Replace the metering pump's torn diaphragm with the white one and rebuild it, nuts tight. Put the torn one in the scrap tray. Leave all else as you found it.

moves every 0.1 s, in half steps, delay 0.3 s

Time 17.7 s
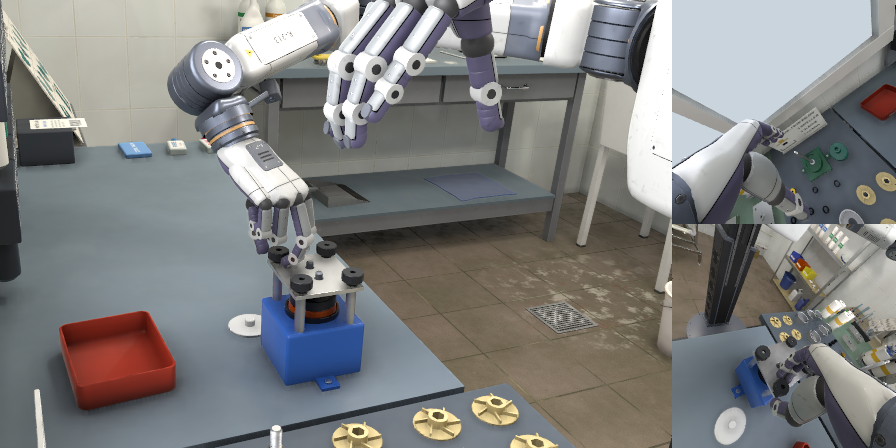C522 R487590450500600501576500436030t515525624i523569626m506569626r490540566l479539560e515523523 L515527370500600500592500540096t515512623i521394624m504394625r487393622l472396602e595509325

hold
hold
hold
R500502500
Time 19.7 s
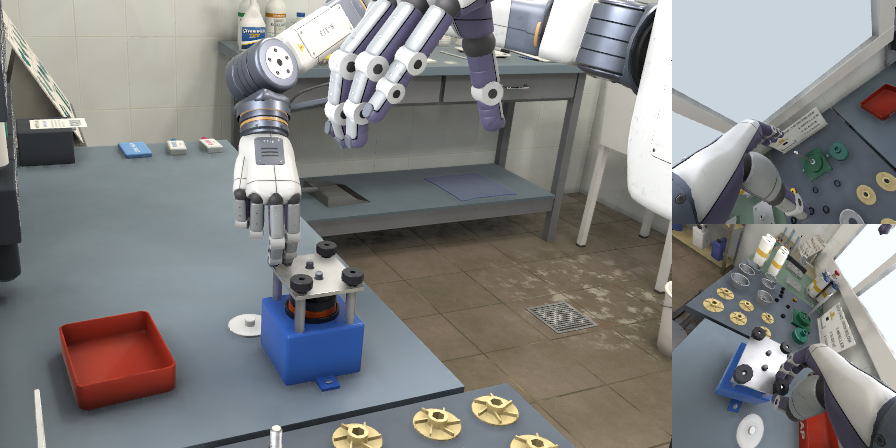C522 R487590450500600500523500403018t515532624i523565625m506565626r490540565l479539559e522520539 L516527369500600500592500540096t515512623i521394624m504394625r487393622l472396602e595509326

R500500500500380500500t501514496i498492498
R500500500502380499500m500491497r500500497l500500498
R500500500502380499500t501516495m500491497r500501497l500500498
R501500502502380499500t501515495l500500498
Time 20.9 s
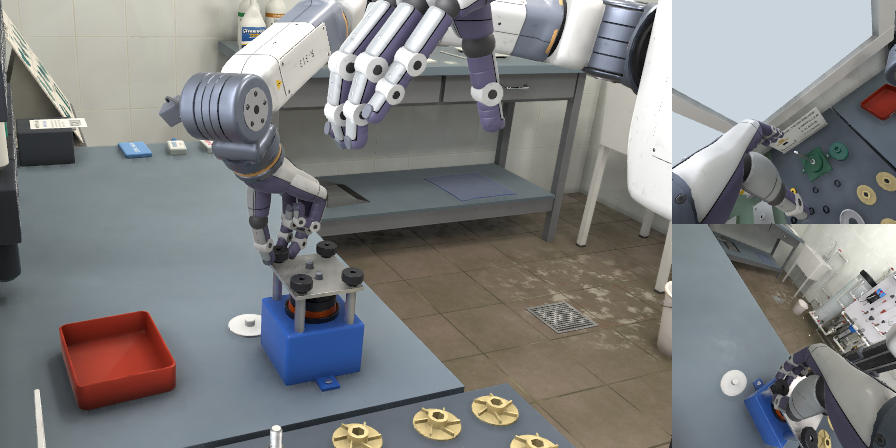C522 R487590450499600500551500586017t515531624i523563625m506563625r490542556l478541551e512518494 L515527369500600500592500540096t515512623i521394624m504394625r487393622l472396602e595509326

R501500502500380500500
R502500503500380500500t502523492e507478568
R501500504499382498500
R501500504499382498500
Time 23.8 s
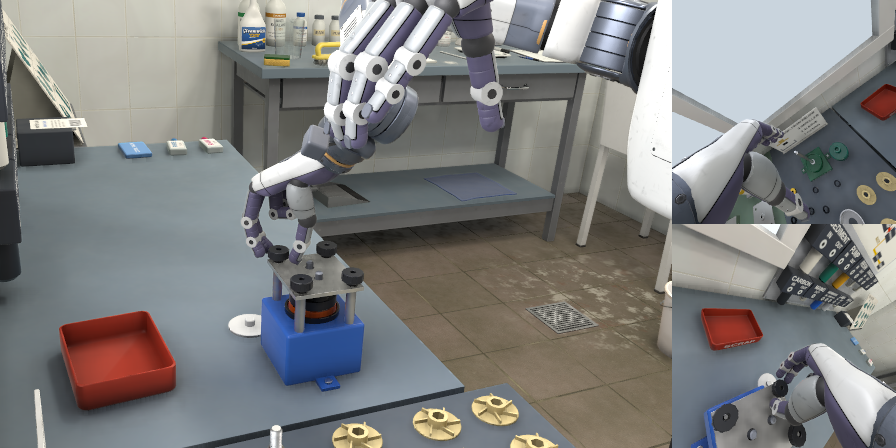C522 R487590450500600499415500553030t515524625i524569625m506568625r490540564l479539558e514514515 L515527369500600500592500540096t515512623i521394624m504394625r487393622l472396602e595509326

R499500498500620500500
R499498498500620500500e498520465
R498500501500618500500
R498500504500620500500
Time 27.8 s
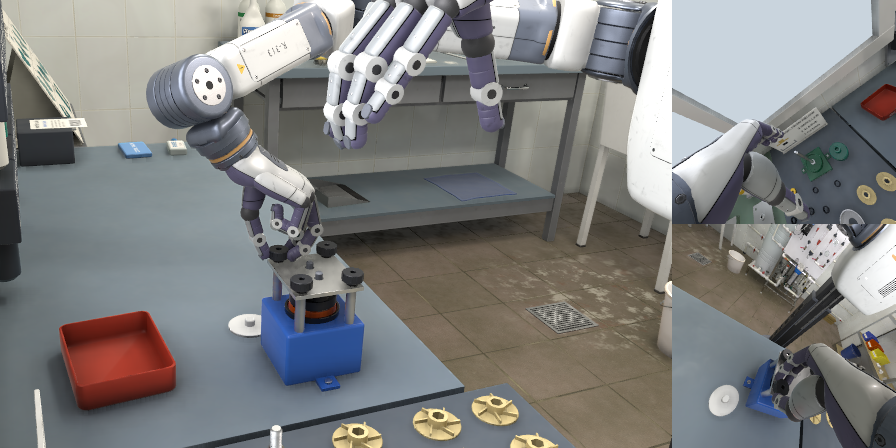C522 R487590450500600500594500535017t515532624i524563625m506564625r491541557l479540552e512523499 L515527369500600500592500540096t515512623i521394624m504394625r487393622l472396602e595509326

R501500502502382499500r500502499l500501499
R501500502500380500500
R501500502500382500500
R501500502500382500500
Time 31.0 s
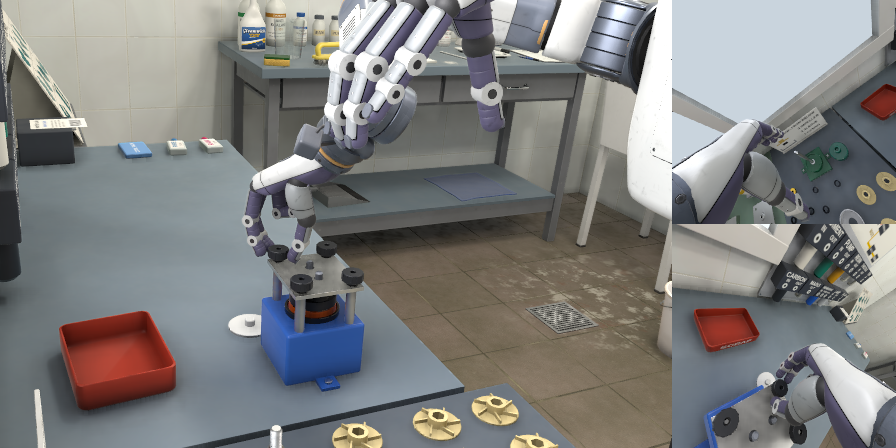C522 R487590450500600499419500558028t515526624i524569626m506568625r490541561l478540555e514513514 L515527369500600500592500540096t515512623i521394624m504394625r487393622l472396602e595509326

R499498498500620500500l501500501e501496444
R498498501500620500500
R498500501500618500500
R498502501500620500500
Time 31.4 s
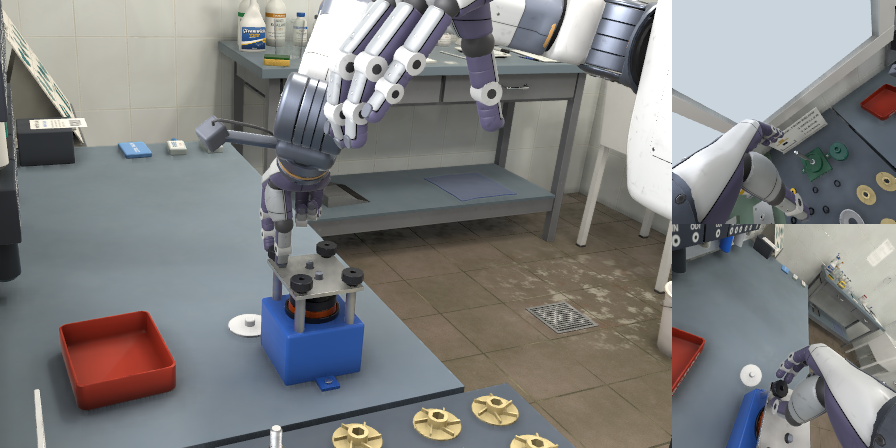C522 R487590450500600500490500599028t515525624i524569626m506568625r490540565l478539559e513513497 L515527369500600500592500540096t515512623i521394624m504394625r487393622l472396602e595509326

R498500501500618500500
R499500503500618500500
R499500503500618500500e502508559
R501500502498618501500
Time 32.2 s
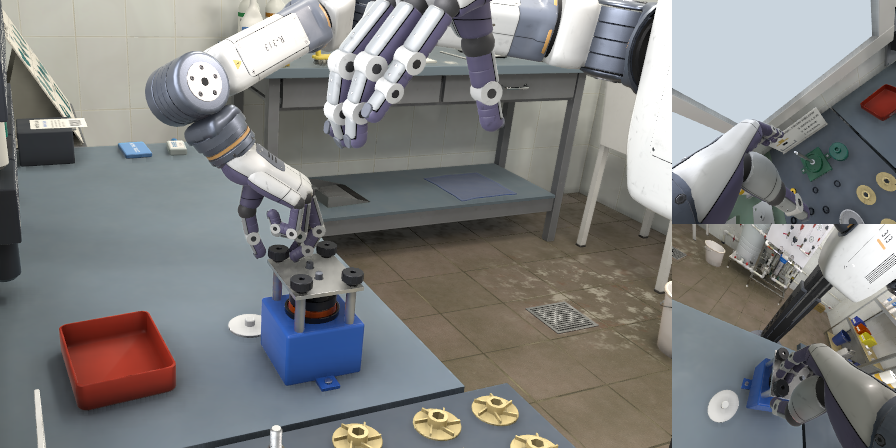C522 R487590450500600501600500501028t515525624i524569626m506568625r490540566l479539559e512520504 L515527369500600500592500540096t515512623i521394624m504394625r487393622l472396602e595509326

R504498502498620501500
R504498502498618501500
R504500499497588502500
R503498498497544502500
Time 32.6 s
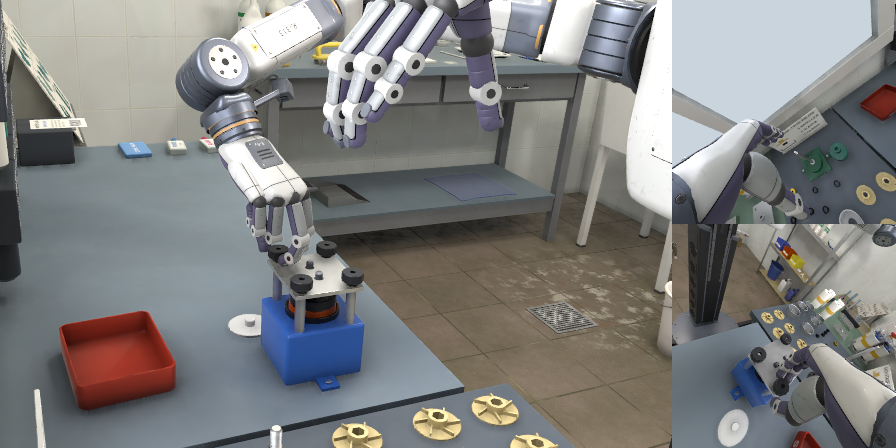C522 R487590450500600501567501426028t515525624i524569626m506568625r490540566l479539559e516519525 L515527370500600500592500540096t515512623i521394624m504394625r487393622l472396602e595509326

hold
hold
hold
R501500502500498500500t500504500i500494499m500496500
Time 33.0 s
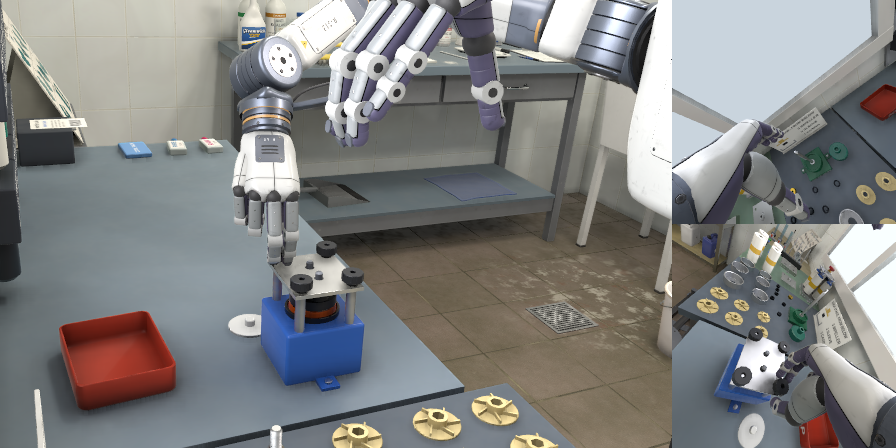C522 R487589451500600500513500401028t515525624i524569626m506569625r490540566l479539559e523515539 L516527370500600500592500540096t515512623i521394624m504394625r487393622l472396602e595509325

R501500502500496500500
R500500500500496500500t500504500i500494500m500496500
R498502501500492500500t500503500i499500500m500501500
R498502501500480500500t500503500
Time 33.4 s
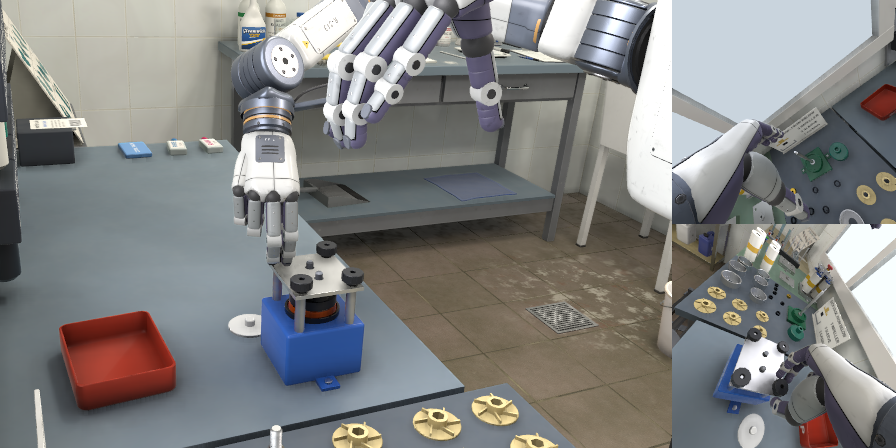C522 R487589450500600500513500401027t515526624i524567626m506568625r490540566l479539559e523515539 L515527369500600500592500540096t515512623i521394624m504394625r487393622l472396602e595509326

R499502503500460500500i499496499m500497499
R498502501500428500500t501510497i499490498m500492498r500500498l500501498
R497502499500400500500t501517494i499486496m499488496r500500497l500500497
R499500498502384499500t501519493i498486496m499488496r500500497
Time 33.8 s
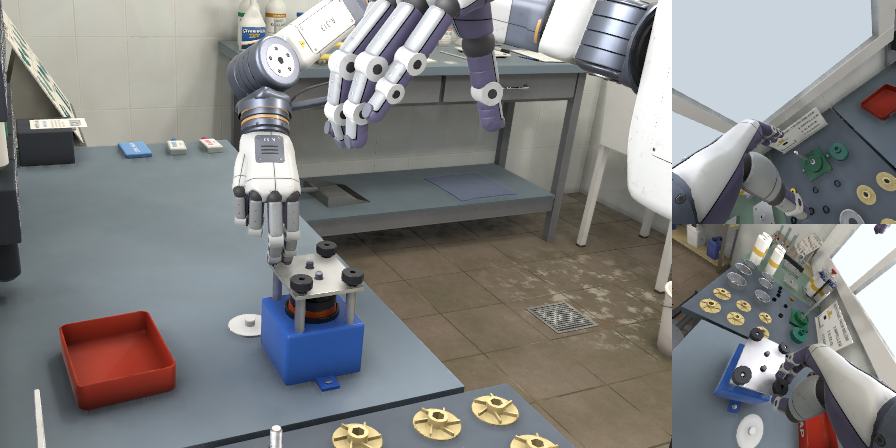C522 R487589450500600500520500402022t515530624i524566626m506567625r490540566l479539559e522516538 L516527369500600500592500540096t515512623i521394624m504394625r487393622l472396602e595509326

R500500500502380499500t501519493i498486496m500488496r500500497l501500497
R500500500500380500500r500500497
R500500500500380500500i498488496m500490496r500500497l501501498e482496391
R500500500501380502500t500513496i498492497m500493497r500500497l500500498
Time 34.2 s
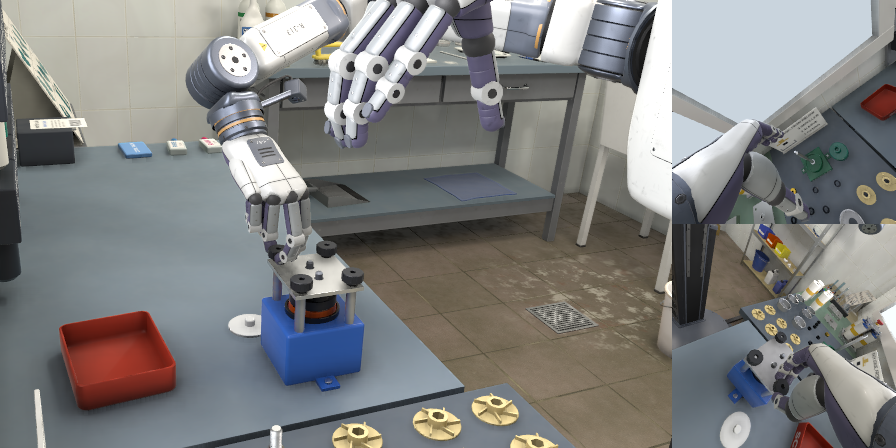C522 R487589450500600500573500432016t516532624i524563625m506564625r490540563l479539557e516521524 L515527369500600500592500540096t515512623i521394624m504394625r487393622l472396602e595509326

R500500500501380502500t501515495i498492497l500500498
R500500500503378501500t501514496r500501497l500500498
R500500500502380499500i499492498m500494498l500501498
R500500500500380500500e504458463
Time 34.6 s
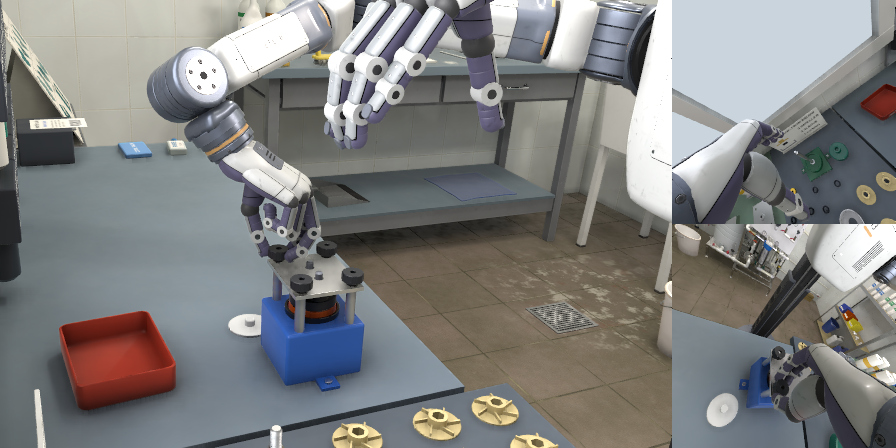C522 R487589450500600500600500508017t515531624i524562625m506563625r490540560l479540554e512521504 L516527369500600500592500540096t515512623i521394624m504394625r487393622l472396602e595510326

R500500500500380500500t501516495r499501499l500501499
R500500500500380500500t500515496l500501499
R501502502500382500500t501516495r499501499e507458517
R501500502500380500500t501518494i498491497m500492497r500501499l500501500
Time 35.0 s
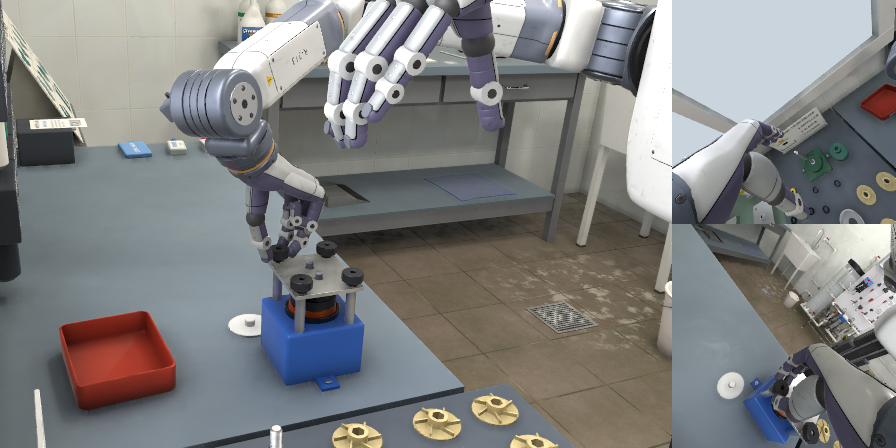C522 R487589450500600500561500579017t515531624i524562625m506563625r491541557l479540552e512517494 L515527369500600500592500540096t515512623i521394624m504394625r487393622l472396602e595510326

R501500502500382500500t501521493i498490497e506470549
R501498502500382500500t501522492i498490496m499491496
R501498502500380500500r500501500
R501498502500382500500
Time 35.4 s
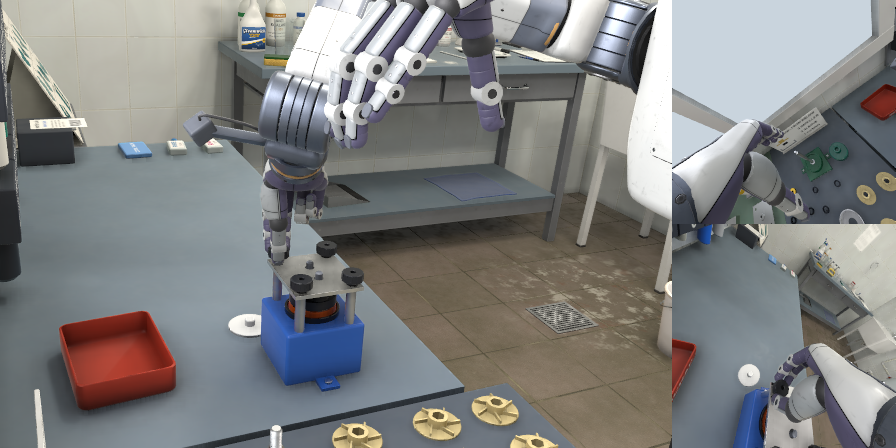C522 R487589450500600500481500598017t515531624i524562625m506563625r490542556l478542551e514508496 L516527369500600500592500540096t515512623i521394624m504394625r487393622l472396602e595509326

R502498503500382500500e519506606
R502498503500382500500e524532624
R499496503497382499500
R498498504497384499500
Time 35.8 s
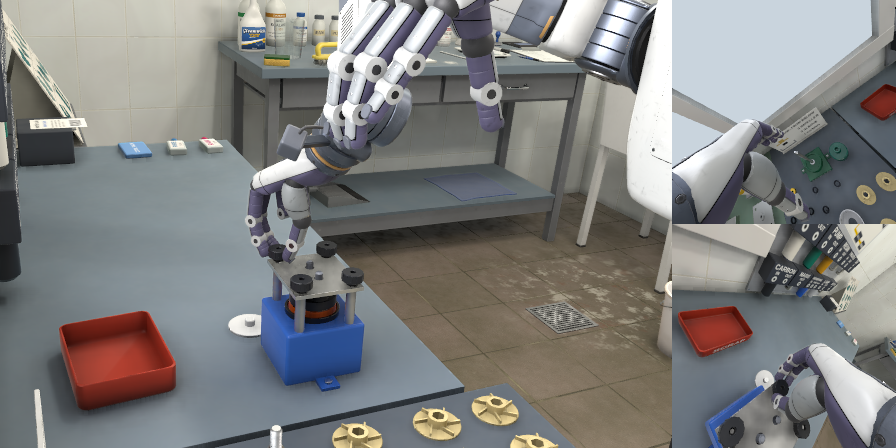C522 R487589449500600500415500552016t515531624i524562625m505563625r490543556l478542551e516504510 L515527369500600500592500540096t515512623i521394624m504394625r487393622l472396602e595509326

R499496503497390499500
R499496503498424501500
hold
R497500499497494499500
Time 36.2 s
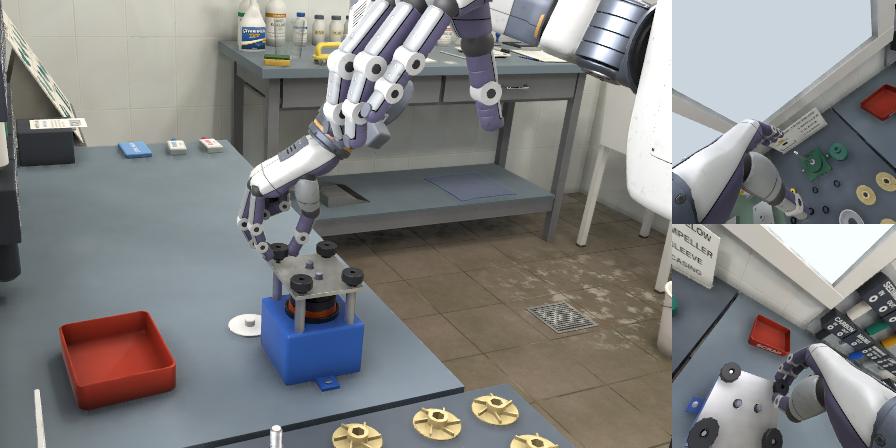C522 R488589450500600501404501473016t515532624i524562625m505564625r490543556l478542551e521509533 L515527370500600500592500540096t515512623i521394624m504394625r487393622l472396602e595509326

Rt500514495i498491497m501492497r500500499
R498500501t500513496i498492498m501493498
R498496501
R500488500
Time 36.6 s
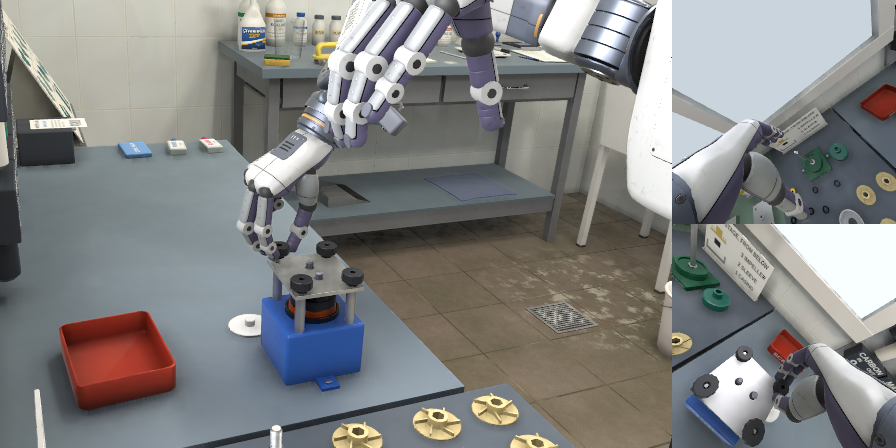C522 R488589450500600500418500442016t515532624i524562625m505564625r490543556l478542551e525510540 L515527369500600500592500540096t515512623i521394624m504394625r487393622l472396602e595509326

R499478506500502500500e507500510
R497470517500508500500e512504521
R490470538500518500500e520508533
R483480567500526500500e530524547
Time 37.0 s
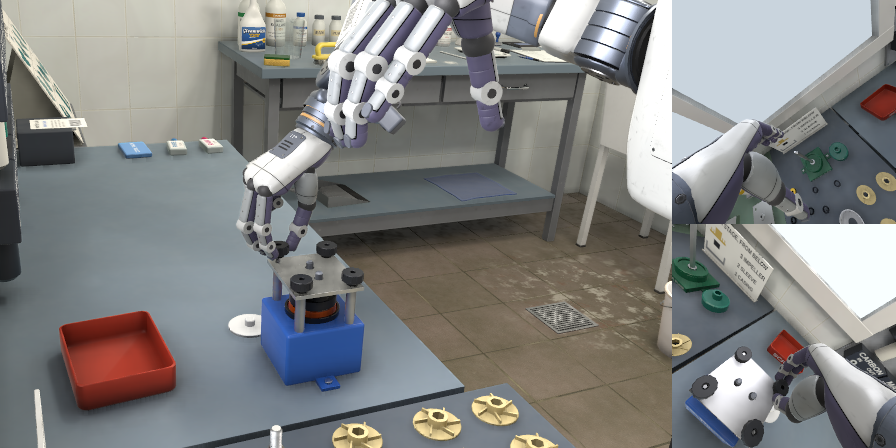C522 R488588450500600499418500443017t514531624i524562625m507564626r490543556l478542551e525509541 L515527369500600500592500540096t515512623i521394624m504394625r487393622l472396602e595509326

R477492591502532499500e540534562
R473502603502536499500e543530560
R473508606500538500500
R471512604500538500500
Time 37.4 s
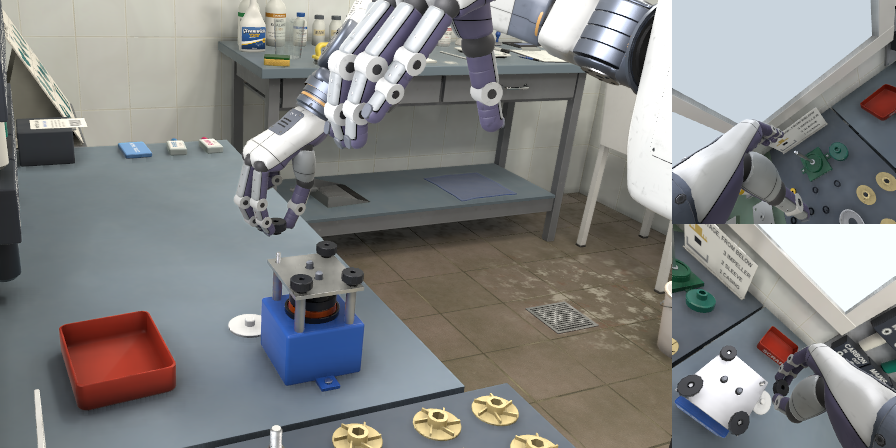C522 R486582457500600499412499452017t514531624i524562625m507564625r490543556l478542551e529512547 L516527369500600500592500540096t515512623i521394624m504394625r487393622l472396602e595509326

R473522603500538500500
R474530600500538500500t502514496m499493497
R474542597502538499500
R476554589502538499500
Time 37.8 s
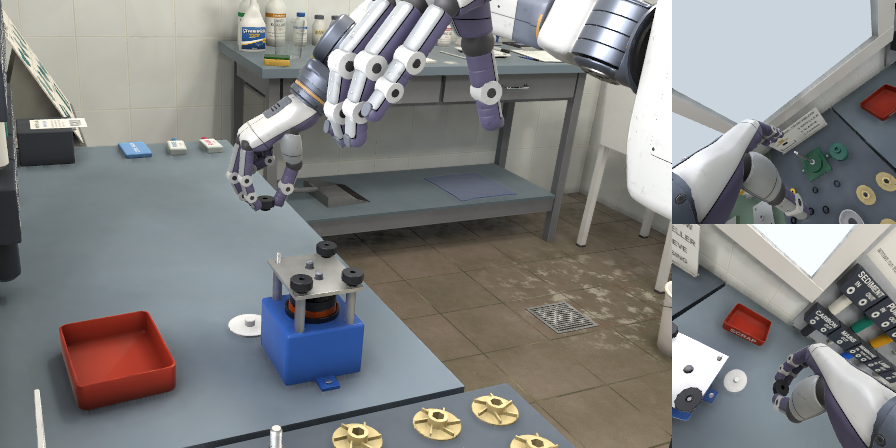C522 R480583478500600500403500476017t514531624i524562625m507564625r490543556l478542551e538518559 L515527370500600500592500540096t515512623i521394624m504394625r487393622l472396602e595509326

R477566581501538502500
R483580567501538502500
R486588551500536500500
R490592536500534500500
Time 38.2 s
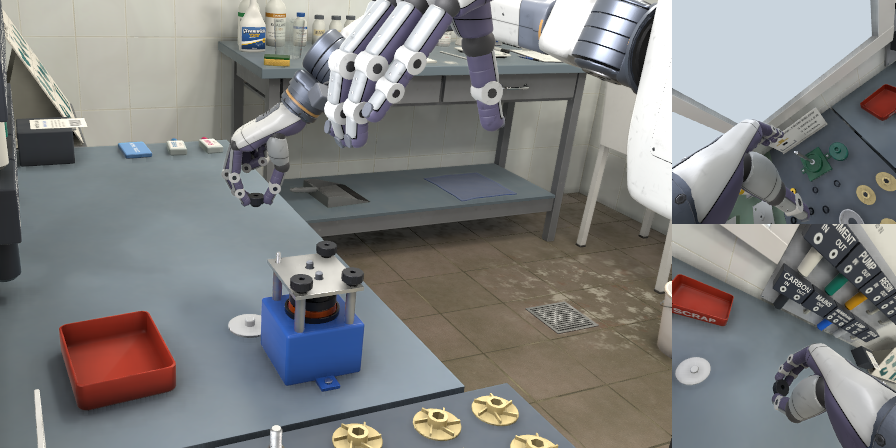C522 R475591498501600499400501502017t515531624i524562625m506564625r490543556l478542551e545523565 L516527370500600500592500540096t515512623i521394624m504394625r487393622l472396602e595509325

R495586521501530502500t502517495i499491497m500492497e468524474 Le500500500
R497570509503524501500t502516495
R499548503500516500500t501514495i499492497m500493497
R500530500500508500500t501514496i498492498
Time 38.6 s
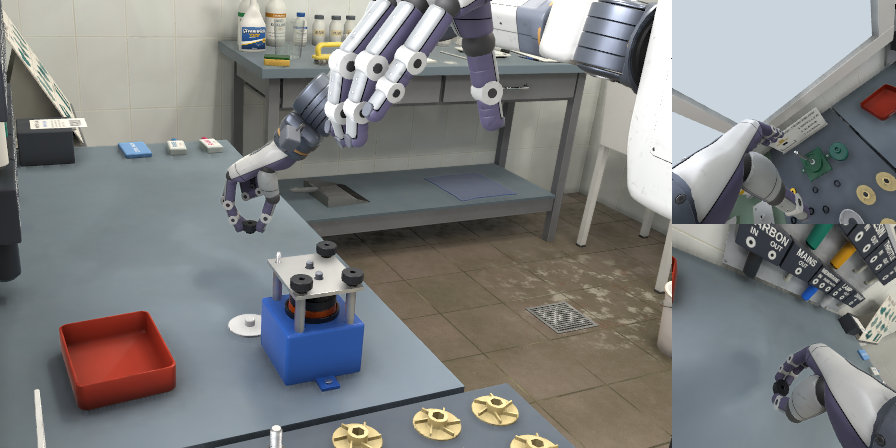C522 R472609509500600499404500527017t515531624i524562625m506564625r490543556l478542551e543526563 L516527369500600500592500540096t515512623i521394624m504394625r487393622l472396602e595509326

R501518502
R500508500
hold
Rt501517494i498491497
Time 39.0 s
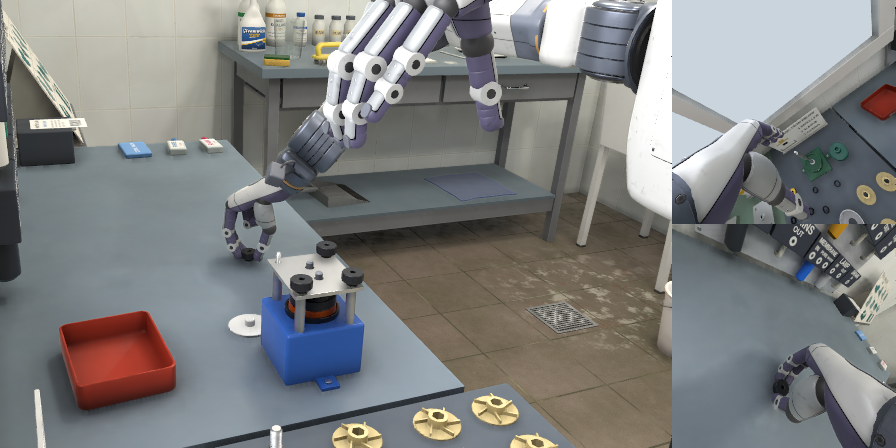C522 R472620510500600500408500539017t515531624i524562625m506564625r490543556l478542551e538529559 L515527369500600500592500540096t515512623i521394624m504394625r487393622l472396602e595509326

Rt502519494i498490497m500492497
Rt501517494i499491497m500493497
Rt501507498i500496499m500497499
R500502500500502500500t500499500i500501500m500501500
R500502500500504500500t500497500i499503500m500503500
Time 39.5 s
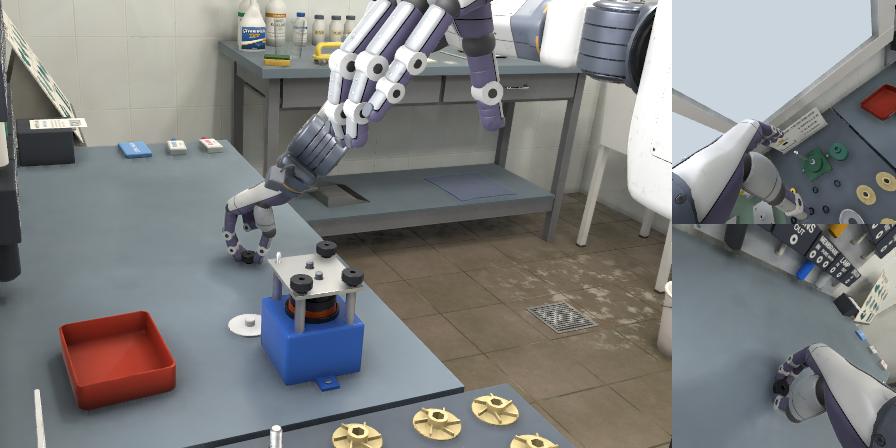C522 R472621510500600500408500539017t515531624i524562626m506563625r490543556l478542551e537530559 L516527369500600500592500540096t515512623i521394624m504394625r487393622l472396602e595509326

Rt500496500i499505500m500505500
R500492500t500494500i500508500m500506500r500499504l501498502
R500478500500502500500t500496500i500506500m500503500l500499503
R502460499500518500500i500503500r500498507l501498506
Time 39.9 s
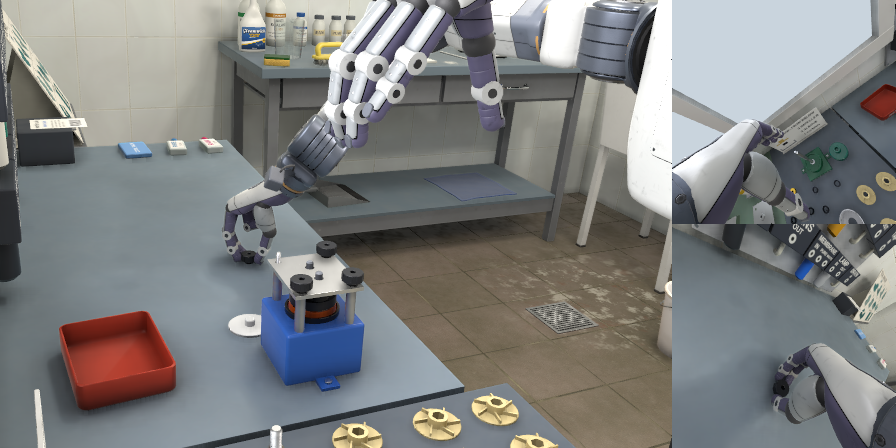C522 R472621510500600500409500541020t515529624i524563626m506565625r490543556l478542551e537530558 L516527369500600500592500540096t515512623i521394624m504394625r487393622l472396602e595509326

R502446496500538500500l500499504
R504426488500564500500i500499500r500501503
R508412480500588500500r500500502l500500502
R517408464499602498500r500500502e443474434 Le502500499
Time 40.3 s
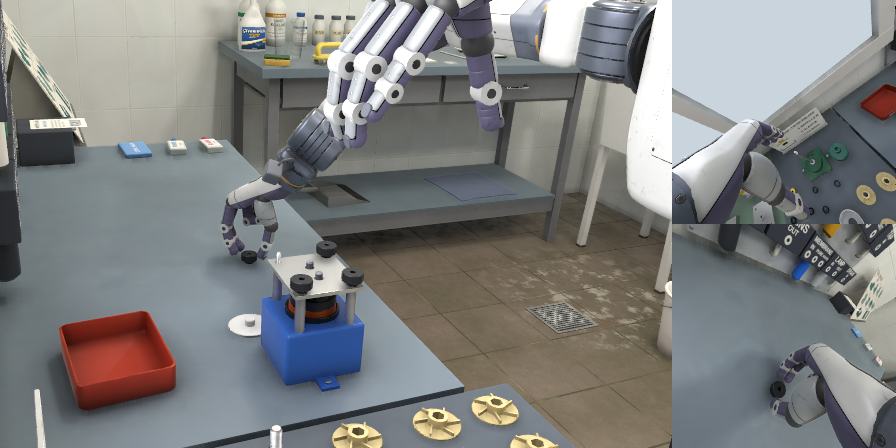C522 R472617511500600500411500545031t515524624i524570626m506570625r490541560l478540554e538529559 L515527370500600500592500540096t515512623i521394624m504394625r487393622l472396602e595509326

R524412450501608497500e439472421
R533420434501610497500r500499501l500500501e438474409
R540436424501608497500r500499501e443454398
R544450415502610499500e453436394
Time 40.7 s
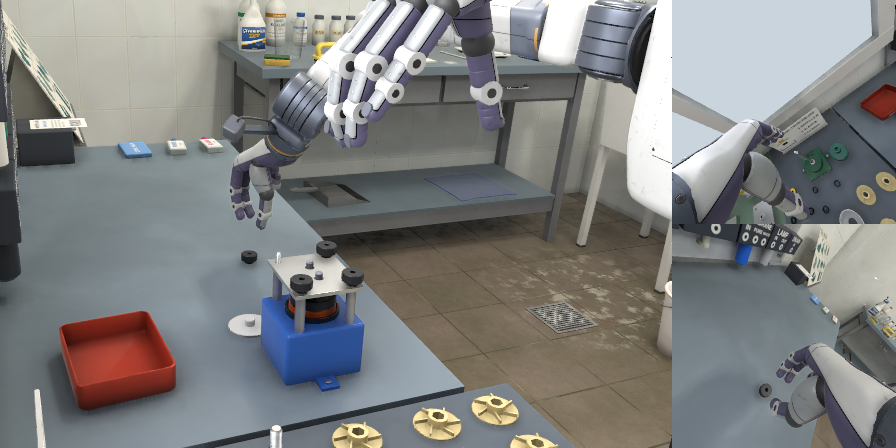C522 R474601507499600499447500585031t515524624i524570626m506570625r490541564l478539558e531525551 L515527369500600500592500540096t515512623i521394624m504394625r487393622l472396602e595509326

R546458411502610499500l501500501e463440399
R548470407502610499500e474470419
R550478406499610498500
R550488406499610498500
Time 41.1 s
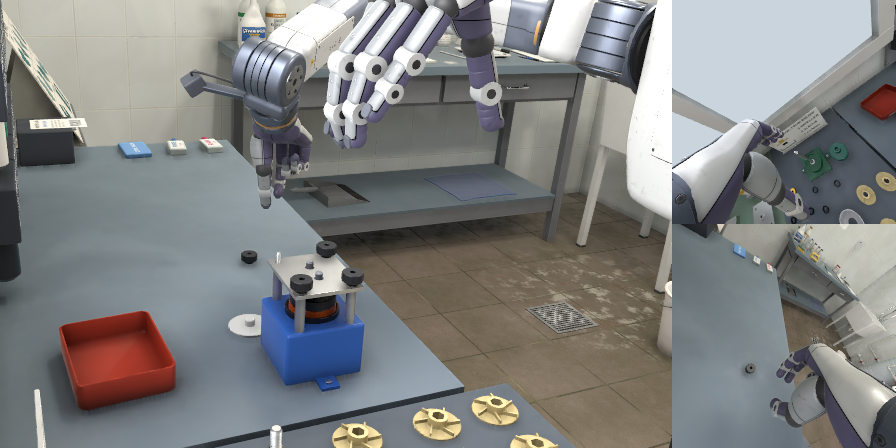C522 R481587493499600499520501598031t515524624i524570626m506570625r490540566l478539559e520516533 L515527370500600500592500540096t515512623i521394624m504394625r487393622l472396602e595509326

R550494406499610498500
R550498403499610498500
R550500403497610499500
R550500403497610499500
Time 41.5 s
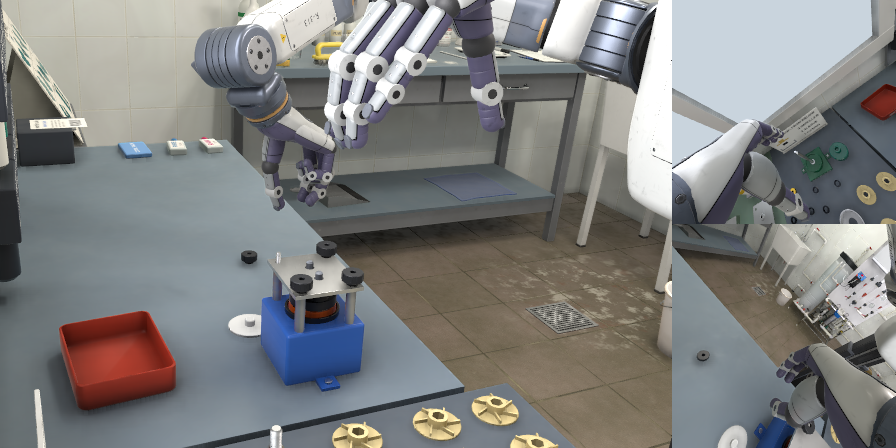C522 R491582474499600500582500557031t515524624i524570626m506570625r490540566l479539560e516514520 L516527369500600500592500540096t515512623i521394624m504394625r487393622l472396602e595509326

R550500403497612499500
R547502413497602499500
R540506424497588499500
R526512449497564499500
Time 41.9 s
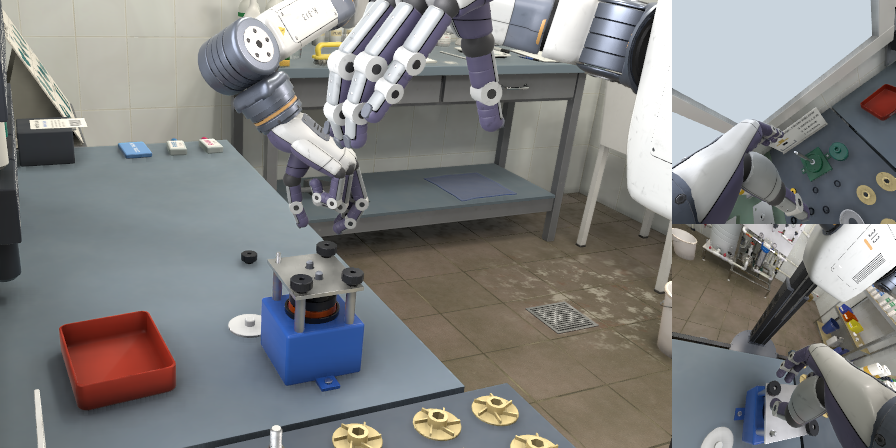C522 R501582455499600501599501486031t515524624i524570626m506570625r490540566l479539560e516516521 L515527369500600500592500540096t515512623i521394624m504394625r487393622l472396602e595509326

R513518472497540499500
R503516491497520499500
R502510499
R500512500500502500500
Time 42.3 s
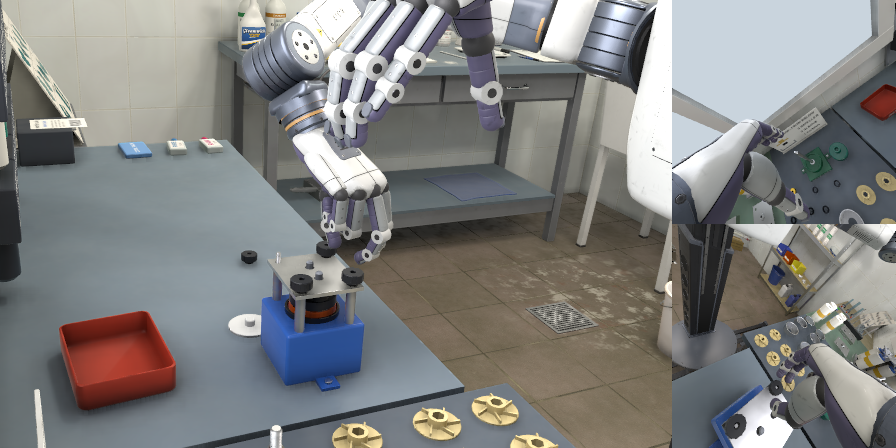C522 R509583440500600501574501432031t515524624i524570626m506570625r490540566l479539560e517515526 L516527369500600500592500540096t515512623i521394624m504394625r487393622l472396602e595509326

R500518500
R500524500
R500524500
R500518500
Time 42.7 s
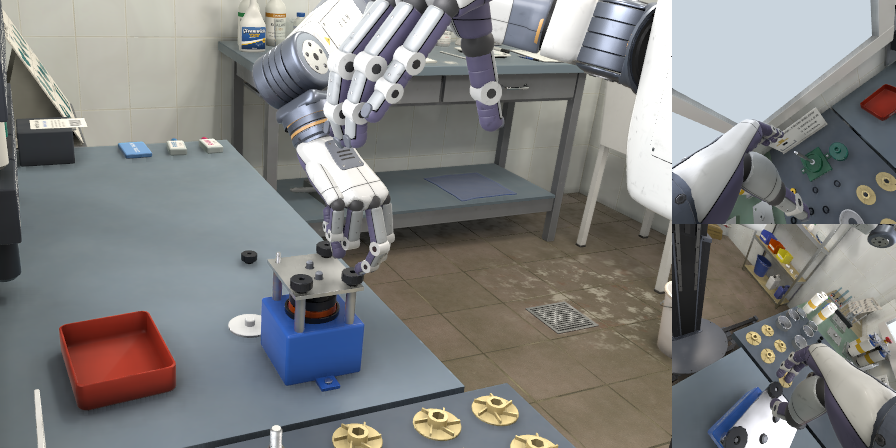C522 R510586439500600500567500426031t515524624i524570626m506570625r490540566l479539560e518516527 L515527370500600500592500540096t515512623i521394624m504394625r487393622l472396602e595509326

hold
hold
hold
hold
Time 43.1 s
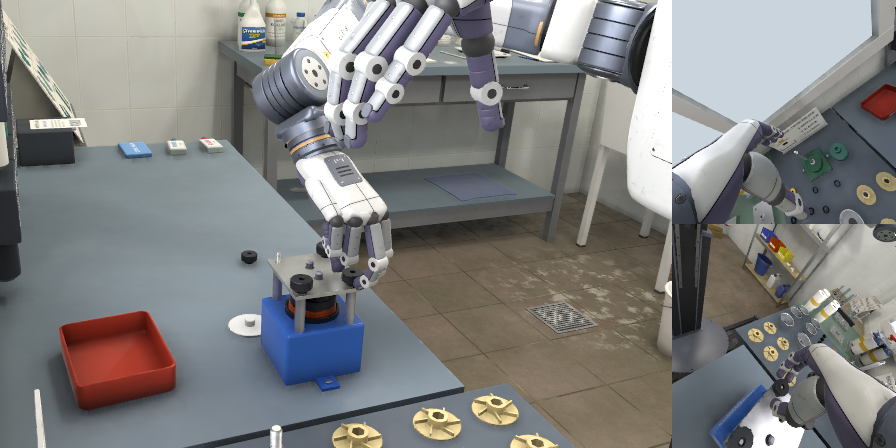C522 R510590439500600500567500426031t515524624i524570626m506570625r490540566l479539560e517518527 L515527369500600500592500540096t515512623i521394624m504394625r487393622l472396602e595509325

hold
R499500498
R498498497
hold
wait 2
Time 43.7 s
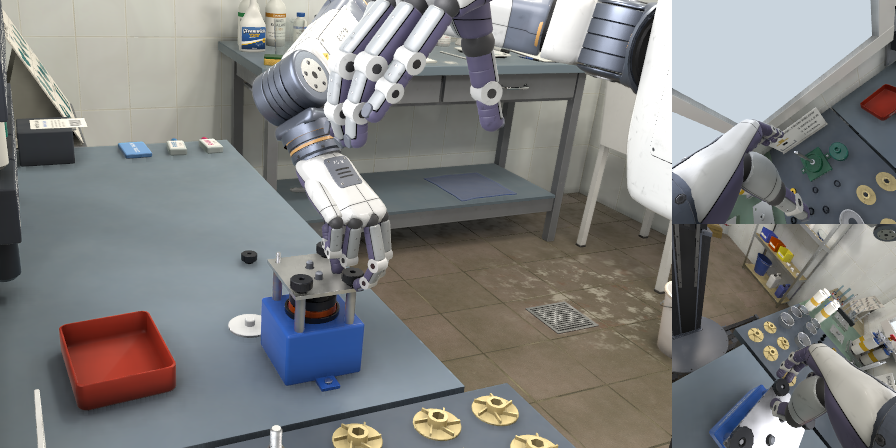C522 R510590438500600500567500426031t515524624i524570626m506570625r490540566l479539560e517518527 L515527369500600500592500540096t515512623i521394624m504394625r487393622l472396602e595509325

R499500503500498500500t500508501i500494500m501491501
R499500503500496500500t500510501m501490501
R500500500500496500500t500504500i500494500m500495500
R500502500500494500500t500502500i500498500
R498502501500480500500t501512496i499494498m499493497r500500499l500500499e494496480
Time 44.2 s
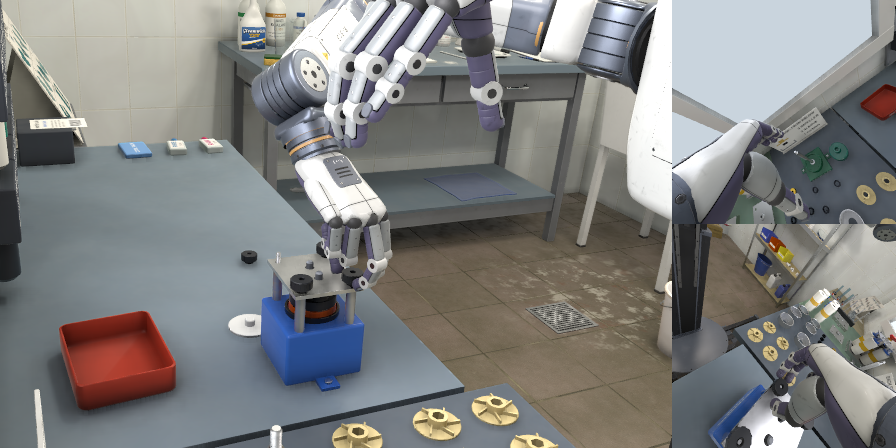C522 R509590438500600500567500426028t515525624i524568626m506568625r490540566l479539560e517518526 L515527369500600500592500540096t515512623i521394624m504394625r487393622l472396602e595509325

R498502501500460500500t502521493i498490497m500489496r500500497l500500497
R498502501501426502500t502521492i498489496m500488495
R499500498500400500500r500500497l501500497
R500500500500384500500t501519493r500500497
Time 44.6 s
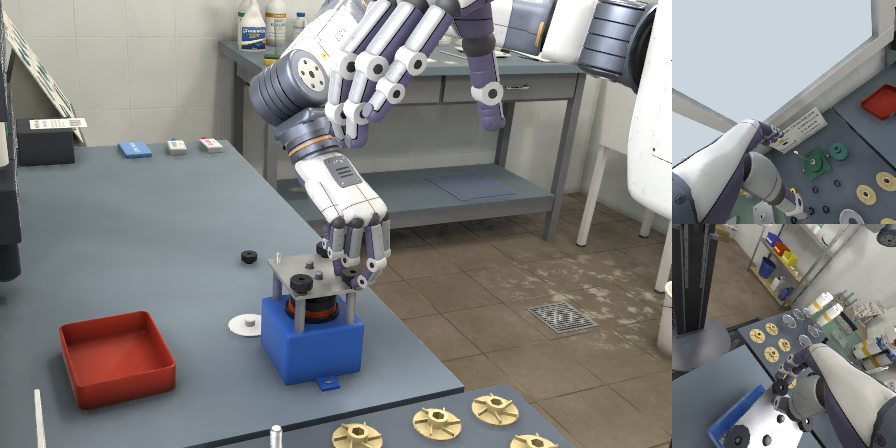C522 R510590438500600500572500431019t515531625i524564626m506564626r490540566l479539559e516518525 L516527369500600500592500540096t515512623i521394624m504394625r487393622l472396602e595509325

R500500500500382500500r500500497l501501498
R500500500501380502500t502522492i498488496m499487495r500500497l500500498
R500500500503380501500t502519493i499490497m500488495r500500497l500500498e499490413
R500500500503380501500l500500498
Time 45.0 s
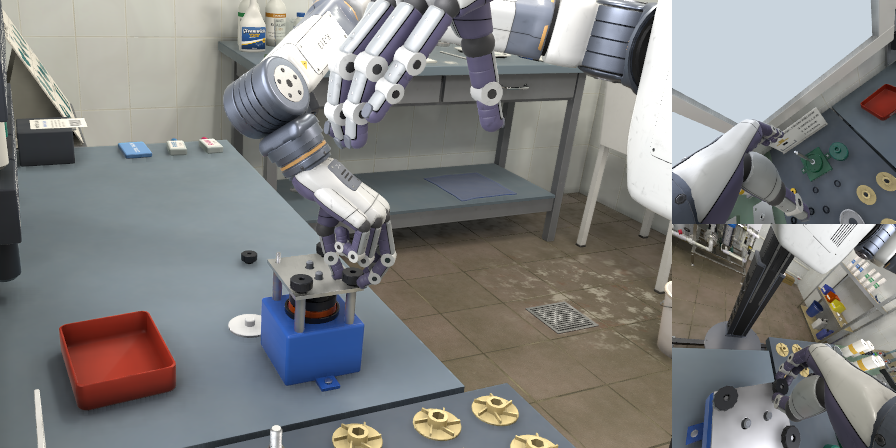C522 R509590438500600499599500487017t515532624i524564625m506564626r490540562l479540556e513520510 L515527369500600500592500540096t515512623i521394624m504394625r487393622l472396602e595509326

R500500500501380502500m500489496r500501498l500501498e507468439
R498500501500380500500e511452449
R498498501500382500500t502523492i498489497m499488495l500501499
R498500501500382500500t502521492i498490497r499501499l500501499
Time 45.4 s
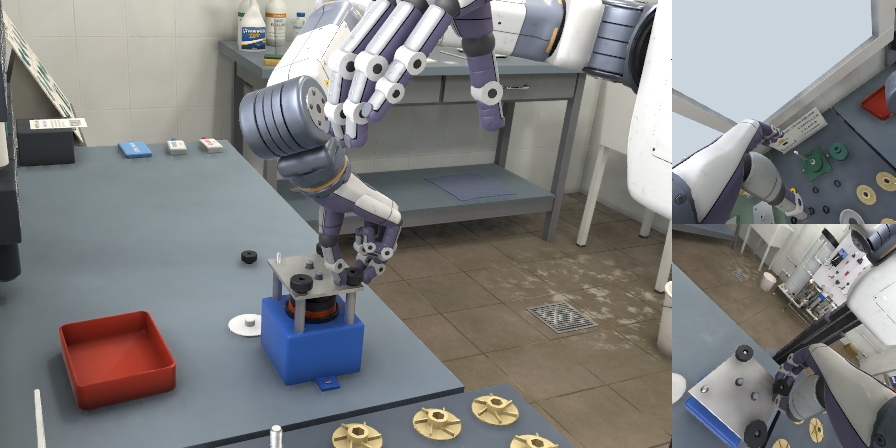C522 R510590438500600500577500564017t515532624i524563625m506563626r491540559l479540553e512519493 L516527369500600500592500540096t515512623i521394624m504394625r487393622l472396602e595509326

R498500501500380500500t503524491i498489497m500487495
R498500501500382500500t503527489i498488496m500486494r499501499e506466515
R500498500501380502500t504529488i498487495r500502499
R500500500500382500500
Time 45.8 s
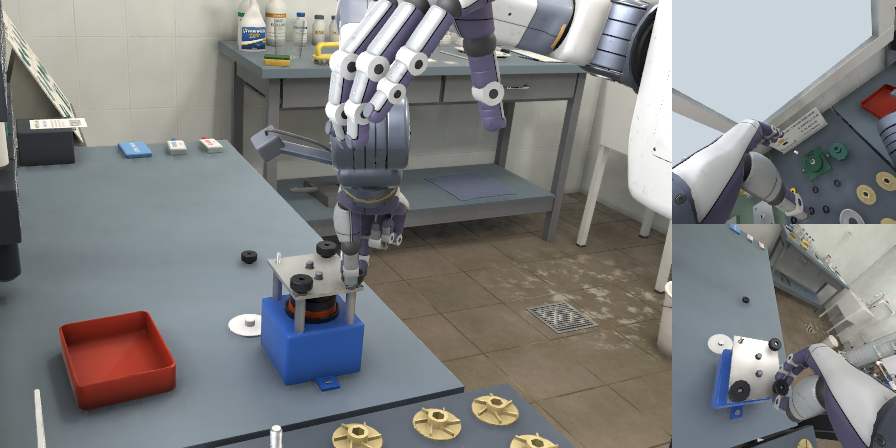C522 R510590437500600499503501600016t514532624i524563625m506563626r490541557l479541552e514511486 L516527369500600500592500540096t515512623i521394624m504394625r487393622l472396602e595509325

R498500501500380500500e501482569
R498500501500382500500
R498498501498382501500
R499500503499380498500
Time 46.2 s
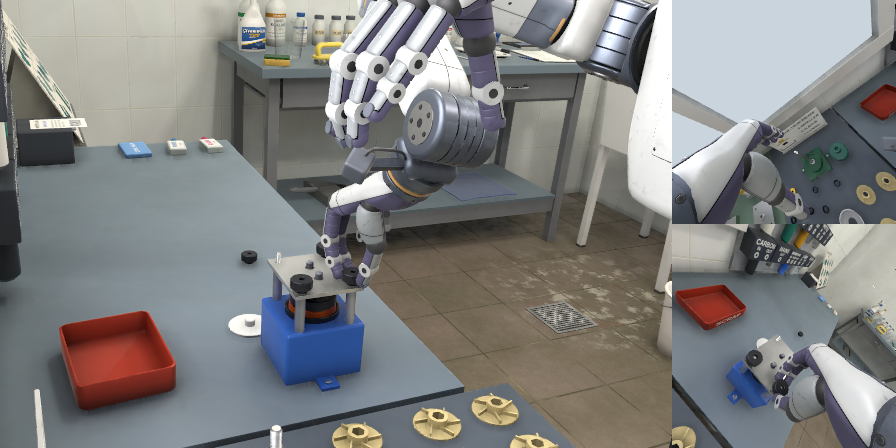C522 R510590438500600500428500570016t514532624i524562625m506563626r490543556l478542551e515504491 L516527369500600500592500540096t515512623i521394624m504394625r487393622l472396602e595509325

R501500502499380498500e519518635
R499500503499382498500e526534635
R498498501497388499500
R498498501496428501500
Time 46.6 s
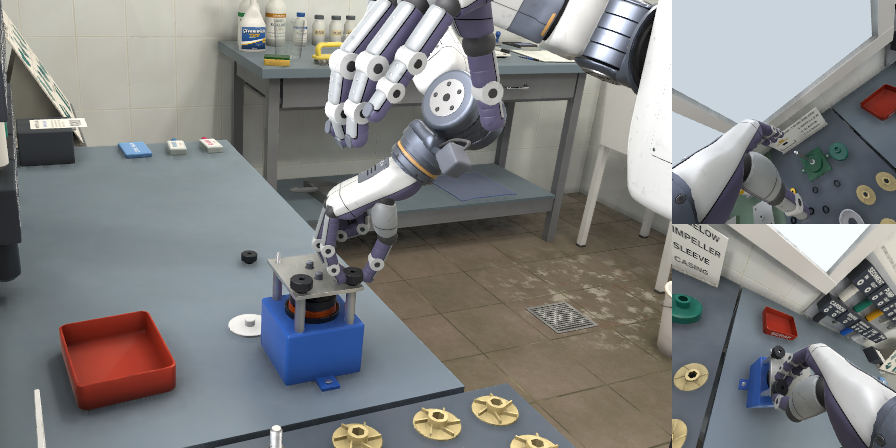C522 R510590438500600501400500494016t514532624i524562625m506562625r490543556l478542551e516502510 L516527369500600500592500540096t515512623i521394624m504394625r487393622l472396602e595509325

R500498500497470499500
hold
R499498498500500500500
hold
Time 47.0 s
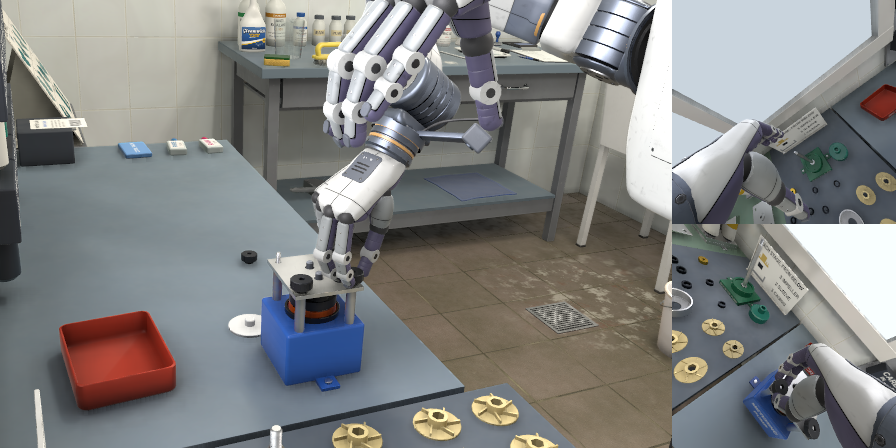C522 R510590438500600500429500430016t515532624i524563625m506563626r490543556l478542551e521506531 L515527370500600500592500540096t515512623i521394624m504394625r487393622l472396602e595509326

hold
R499500498499504498500t501515495i498493498m500493497
R499500498499508498500t500499500i500499500m500499500e497514499
R498500501500522500500t500498500i500502500m500502500e493524497
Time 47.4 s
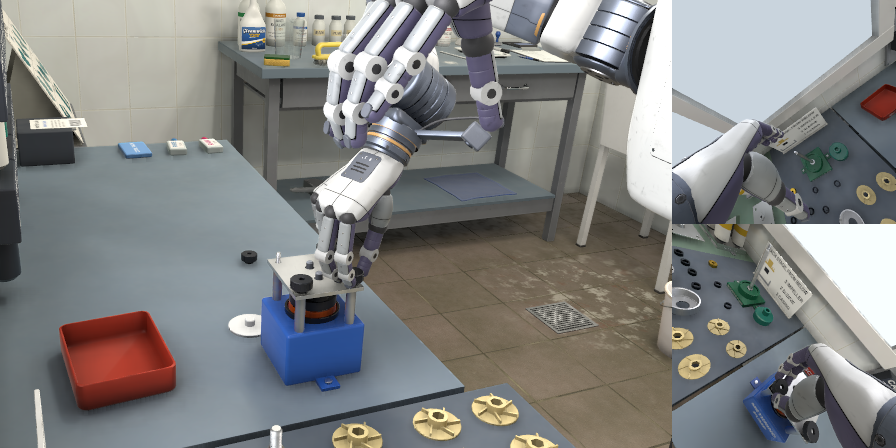C522 R510590438500600500431500428016t515532624i524563625m506563626r490543556l478542551e521506532 L515527369500600500592500540096t515512623i521394624m504394625r487393622l472396602e595509326

R500500500500542500500t500497500i500504500m500504500
R500500500502574499500t500495500i500507500m500506500r500499502l500499501
R501500497500602500500i500506500m500505500r500497503l500498504
R501500497500616500500t500497500i500502500m500502499r500498506l500499503e467504384
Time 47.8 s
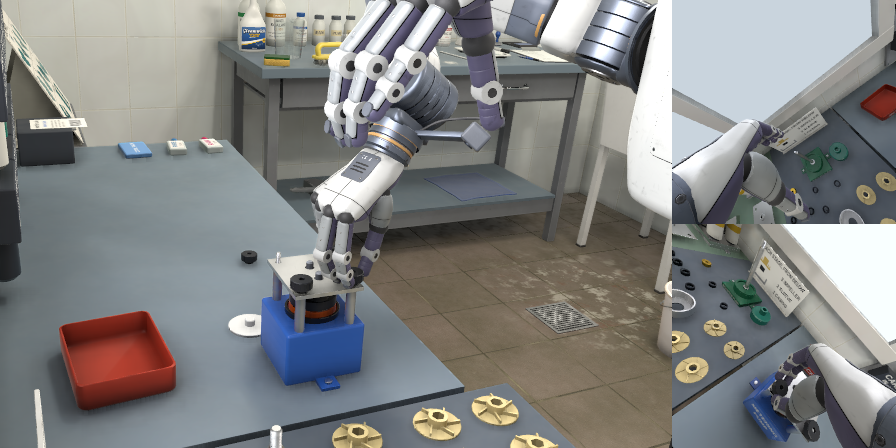C522 R510590438500600500426500433020t515529624i525564625m506564626r490543556l478542551e521508532 L516527369500600500592500540096t515512623i521394624m504394625r487393622l472396602e595509326

R501502497500620500500i499499500r500499504l501499505
R499500498503620501500e482504381
R500502500503620501500r500500502l501499504
R500500500502620499500r500500502l500500502e501488402
